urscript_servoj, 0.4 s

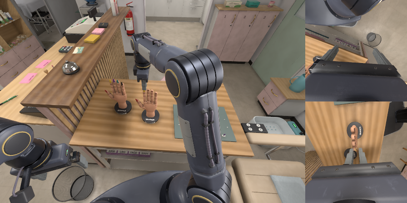R joints -40 41 -38 71 4 78 -63, 535 -116 281, 0 0 -100, -94 33 0, 16. L joints -32 -22 -6 128 -20 84 31, 221 215 292, 0 0 -100, 0 100 0, 110. Torso joints 547. Camera 47 -20 738, 63 -18 -76, -27 -96 0
servoj([-0.6928, 0.7098, -0.6648, 1.2316, 0.0704, 1.3674, -1.1075]) # right
rq_move(219) # right
servoj([-0.5582, -0.3831, -0.1030, 2.2343, -0.3519, 1.4605, 0.5357]) # left
rq_move(0) # left
set_torso([0.547])

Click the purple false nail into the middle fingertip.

servoj([-0.7216, 0.4785, -0.7691, 1.4709, -0.0230, 1.3172, -1.2189]) # right
servoj([-0.5581, -0.3820, -0.1033, 2.2325, -0.3519, 1.4612, 0.5351]) # left
